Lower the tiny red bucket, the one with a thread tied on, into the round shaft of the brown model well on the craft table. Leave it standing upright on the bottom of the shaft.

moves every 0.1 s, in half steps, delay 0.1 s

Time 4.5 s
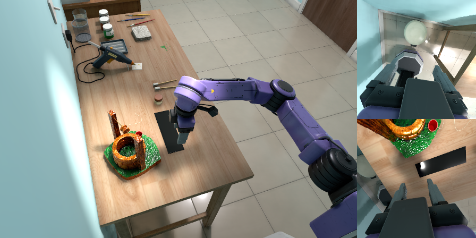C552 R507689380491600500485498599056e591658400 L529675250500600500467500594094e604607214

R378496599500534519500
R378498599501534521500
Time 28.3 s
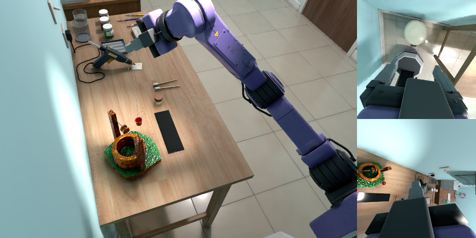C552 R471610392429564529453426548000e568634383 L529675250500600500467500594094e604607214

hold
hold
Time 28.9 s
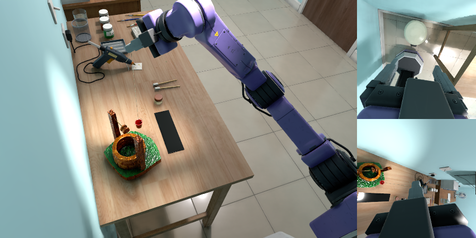C552 R471610392429564529453426548000e568634383 L529675250500600500467500594094e604607214

hold
hold
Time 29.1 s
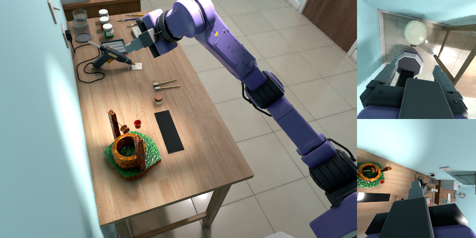C552 R471610392429564529453426548000e568634383 L529675250500600500467500594094e604607214

hold
hold
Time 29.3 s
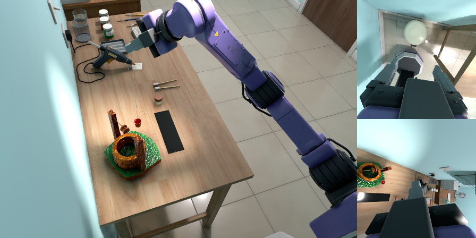C552 R471610392429564529453426548000e568634383 L529675250500600500467500594094e604607214

hold
hold
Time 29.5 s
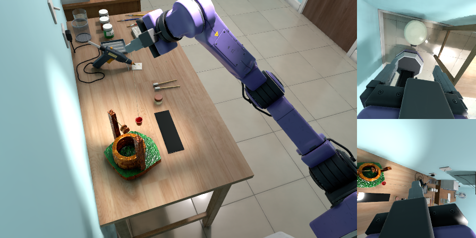C552 R471610392429564529453426548000e568634383 L529675250500600500467500594094e604607214

hold
hold
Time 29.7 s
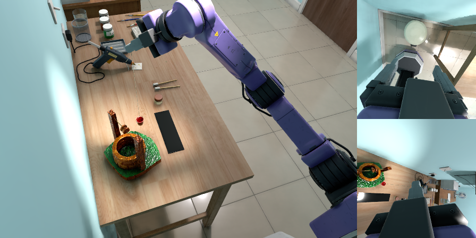C552 R471610392429564529453426548000e568634383 L529675250500600500467500594094e604607214

hold
hold
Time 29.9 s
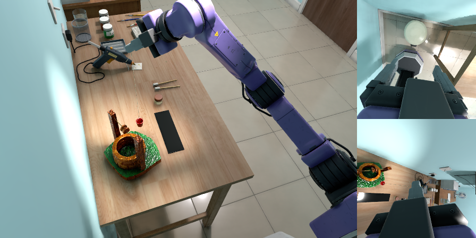C552 R471610392429564529453426548000e568634383 L529675250500600500467500594094e604607214

hold
hold
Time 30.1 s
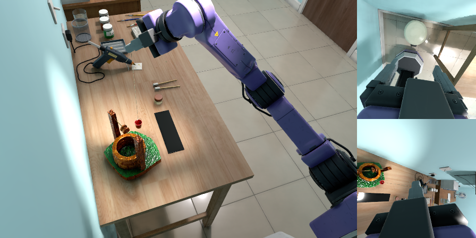C552 R471610392429564529453426548000e568634383 L529675250500600500467500594094e604607214

hold
hold
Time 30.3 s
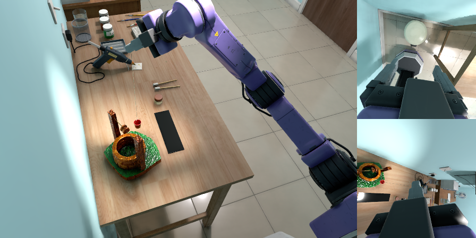C552 R471610392429564529453426548000e568634383 L529675250500600500467500594094e604607214

hold
hold
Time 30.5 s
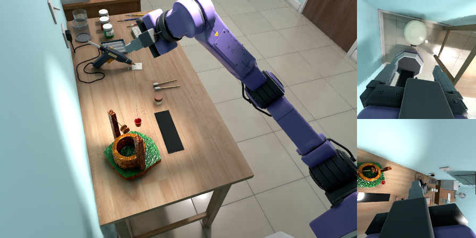C552 R471610392429564529453426548000e568634383 L529675250500600500467500594094e604607214

hold
hold
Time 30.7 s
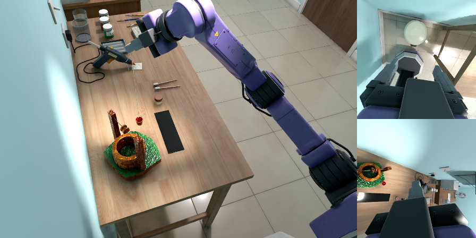C552 R471610392429564529453426548000e568634383 L529675250500600500467500594094e604607214

hold
hold
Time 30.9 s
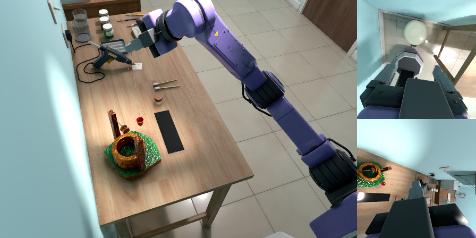C552 R471610392429564529453426548000e568634383 L529675250500600500467500594094e604607214

hold
hold
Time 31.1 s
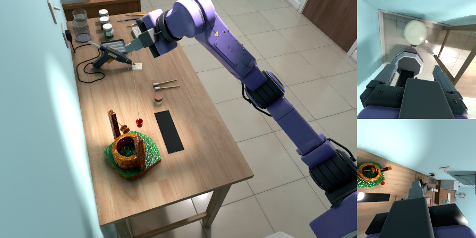C552 R471610392429564529453426548000e568634383 L529675250500600500467500594094e604607214

hold
hold
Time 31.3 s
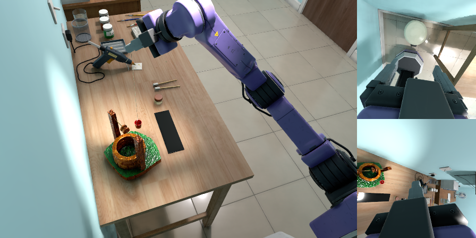C552 R471610392429564529453426548000e568634383 L529675250500600500467500594094e604607214

hold
hold
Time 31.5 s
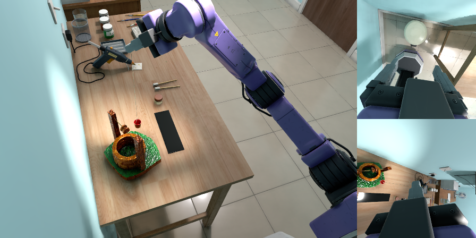C552 R471610392429564529453426548000e568634383 L529675250500600500467500594094e604607214

hold
hold
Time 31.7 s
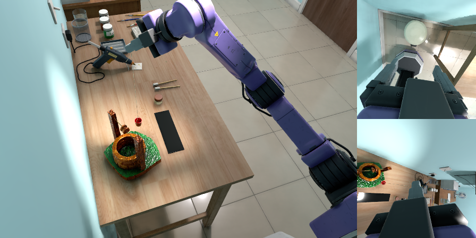C552 R471610392429564529453426548000e568634383 L529675250500600500467500594094e604607214

hold
hold
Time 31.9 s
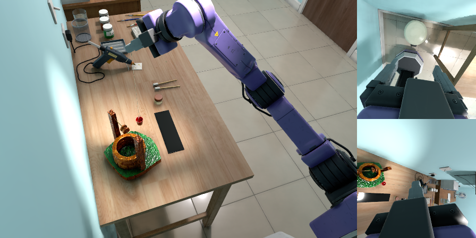C552 R471610392429564529453426548000e568634383 L529675250500600500467500594094e604607214

hold
hold
